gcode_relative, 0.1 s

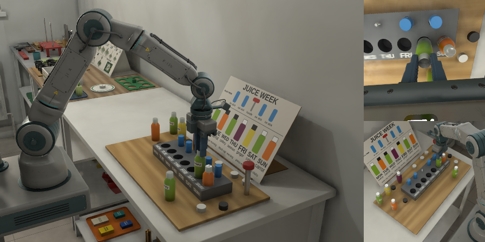R 515 -224 986, 0 0 -100, 1 -100 0, 21. Base. Camera -107 -1207 1576, 45 80 -38, 87 -49 1

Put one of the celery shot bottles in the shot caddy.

G91 G1 X-0.1 Y0.0 Z-6.9 A0.0 B0.0 C0.0 S0.0
